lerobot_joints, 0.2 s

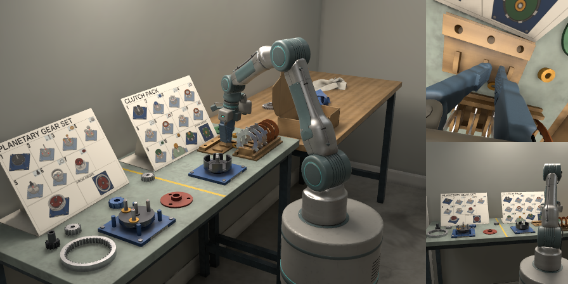R joints 27 24 100 4 50 153, 539 -247 30, 13 -1 -99, -5 -100 0, 12. Torso joints 19. Base. Camera -450 1593 838, 46 -81 -36, -87 -49 -2
{"j1.pos": 27.2, "j2.pos": 23.6, "j3.pos": 99.6, "j4.pos": 3.8, "j5.pos": 50.0, "j6.pos": 153.3, "grip.pos": 14, "t1.pos": 18.7, "forward.pos": 0.0, "left.pos": 0.0, "turn_left.pos": 0.0}

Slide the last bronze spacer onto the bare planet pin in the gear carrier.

{"j1.pos": 26.7, "j2.pos": 22.5, "j3.pos": 98.5, "j4.pos": 0.7, "j5.pos": 53.2, "j6.pos": 155.6, "grip.pos": 14, "t1.pos": 18.8, "forward.pos": 0.0, "left.pos": -0.2, "turn_left.pos": 0.0}
